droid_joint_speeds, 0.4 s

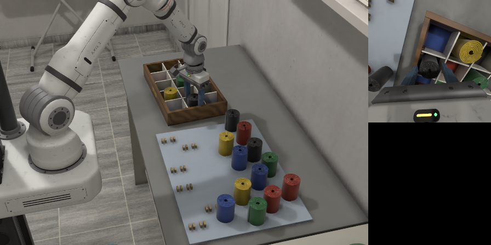R joints -31 45 97 0 38 4, 546 294 852, 0 0 -100, -46 89 0, 61. Torso joints 521. Base. Camera 178 -1071 1804, 19 78 -60, 97 -24 -1

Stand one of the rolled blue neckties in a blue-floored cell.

[0.08, -0.22, 0.12, 0.00, 0.10, -0.08, 0.44, 0.000, 0.000, 0.000, 0.000]
